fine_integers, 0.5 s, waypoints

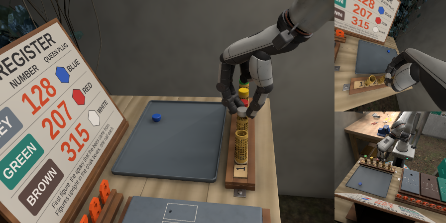R 525 -107 127, 3 -2 -100, 87 -50 4, 16, tips 21 48 176, 33 86 177, 9 85 178, -14 61 79, -31 59 72. Camera 479 542 498, 28 -82 -50, -96 -27 -9
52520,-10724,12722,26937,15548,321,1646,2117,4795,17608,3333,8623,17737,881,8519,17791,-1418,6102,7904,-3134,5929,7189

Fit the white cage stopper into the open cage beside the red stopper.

52533,-10742,11655,26939,15549,324,191,2119,5837,17299,3254,8215,17623,846,7902,17574,-1483,6078,7896,-3025,5928,7265
